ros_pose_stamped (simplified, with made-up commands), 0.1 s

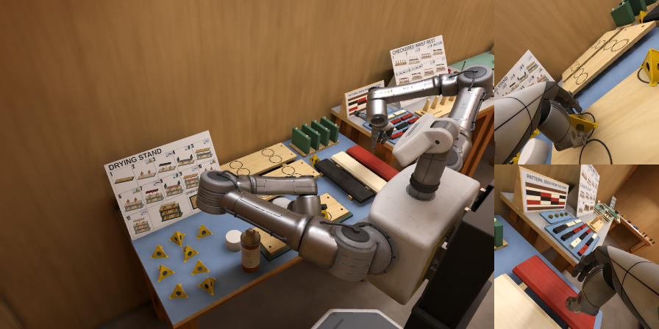R 421 -536 153, 0 0 -100, -2 -100 0, 40, tips 14 23 134, 26 79 135, 7 79 135, -11 44 71. L 476 33 51, 19 7 -98, -97 19 -17, 39, tips 14 -23 134, 26 -79 136, 6 -78 135, -10 -43 70. Base. Camera -141 785 1085, 57 -54 -62, -70 -72 -1
right_pose: {position: {x: 0.4209, y: -0.5361, z: 0.1529}, orientation: {x: 1.000, y: -0.012, z: 0.000, w: 0.000}}
right_gripper: {position: 0.0399}
right_thumb: {thumb_x: 0.0140, thumb_y: 0.0227, thumb_z: 0.1342}
right_index: {index_x: 0.0260, index_y: 0.0788, index_z: 0.1350}
right_middle: {middle_x: 0.0069, middle_y: 0.0787, middle_z: 0.1353}
right_ring: {ring_x: -0.0105, ring_y: 0.0436, ring_z: 0.0710}
left_pose: {position: {x: 0.4756, y: 0.0327, z: 0.0505}, orientation: {x: -0.634, y: 0.766, z: -0.035, w: 0.095}}
left_gripper: {position: 0.0394}
left_thumb: {thumb_x: 0.0140, thumb_y: -0.0231, thumb_z: 0.1344}
left_index: {index_x: 0.0261, index_y: -0.0790, index_z: 0.1358}
left_middle: {middle_x: 0.0065, middle_y: -0.0784, middle_z: 0.1353}
left_ring: {ring_x: -0.0105, ring_y: -0.0433, ring_z: 0.0704}
base: {forward: 0.0000, left: 0.0000, turn_left: 0.000}

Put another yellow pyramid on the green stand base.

right_pose: {position: {x: 0.4208, y: -0.5362, z: 0.1529}, orientation: {x: 1.000, y: -0.012, z: 0.000, w: 0.000}}
right_thumb: {thumb_x: 0.0142, thumb_y: 0.0219, thumb_z: 0.1342}
right_middle: {middle_x: 0.0069, middle_y: 0.0782, middle_z: 0.1353}
right_ring: {ring_x: -0.0103, ring_y: 0.0438, ring_z: 0.0712}
left_pose: {position: {x: 0.4756, y: 0.0329, z: 0.0708}, orientation: {x: -0.634, y: 0.766, z: -0.035, w: 0.095}}
left_gripper: {position: 0.0390}
left_thumb: {thumb_x: 0.0141, thumb_y: -0.0237, thumb_z: 0.1342}
left_index: {index_x: 0.0260, index_y: -0.0791, index_z: 0.1358}
left_middle: {middle_x: 0.0064, middle_y: -0.0776, middle_z: 0.1353}
left_ring: {ring_x: -0.0105, ring_y: -0.0432, ring_z: 0.0712}
